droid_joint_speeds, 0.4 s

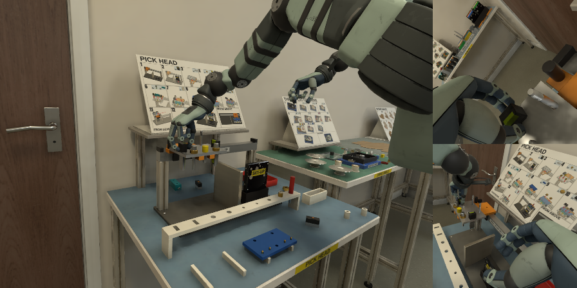R joints 155 34 8 107 -17 -35 -18, 481 -150 391, -28 50 -82, 87 50 0, 29, tips 12 18 105, 20 60 105, 5 61 105, -8 34 55. L joints 122 -17 0 73 44 -49 69, 574 239 246, -1 0 -100, -2 -100 0, 25, tips 12 -20 104, 20 -58 105, 5 -58 106, -9 -35 51. Torso joints 778. Base. Camera -27 565 401, 79 -58 -21, -58 -81 5

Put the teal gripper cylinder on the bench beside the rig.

[0.00, 0.00, 0.00, 0.00, 0.00, 0.00, 0.00, 0.63, 0.000, 0.000, 0.000, 0.000, 0.000, 0.000, 0.000, 0.000, 0.000, 0.000, 0.000, 0.000, 0.13, 0.00, 0.00, 0.07, -0.01, -0.02, -0.07, 0.68, 0.000, 0.000, 0.000, 0.000, 0.000, 0.000, 0.000, -0.002, -0.002, 0.000, 0.002, 0.003, 0.000, 0.000, 0.000, 0.000]
